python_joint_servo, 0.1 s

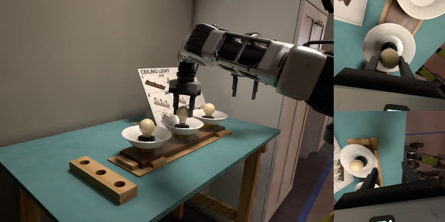R joints 87 58 -71 112 95 -106 135, 400 -250 197, 0 0 -100, -98 -17 0, 66. L joints 101 -7 -112 47 -66 81 152, 538 -37 129, 0 0 -100, -98 -22 0, 50. Torso joints 333. Base. Camera 10 693 367, 62 -74 -25, -76 -65 6
right.servo_j([1.527, 1.013, -1.244, 1.957, 1.662, -1.847, 2.350])
right.gripper.move(0.066)
left.servo_j([1.763, -0.115, -1.960, 0.825, -1.146, 1.408, 2.656])
left.gripper.move(0.050)
torso.move(0.333)
base.move(0.000, 0.000, 0.000)

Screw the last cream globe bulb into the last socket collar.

left.servo_j([1.748, -0.115, -1.950, 0.823, -1.164, 1.407, 2.499])
left.gripper.move(0.042)
